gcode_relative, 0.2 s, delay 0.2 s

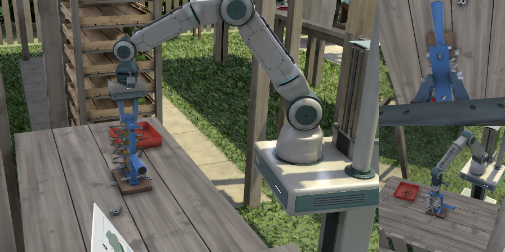R 598 -120 235, 0 0 -100, 98 18 0, 32. Camera 668 1321 791, -17 -91 -38, -98 18 1

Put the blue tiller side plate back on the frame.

G91 G1 X0.4 Y0.1 Z-4.9 A0.0 B0.0 C0.0 S21.7
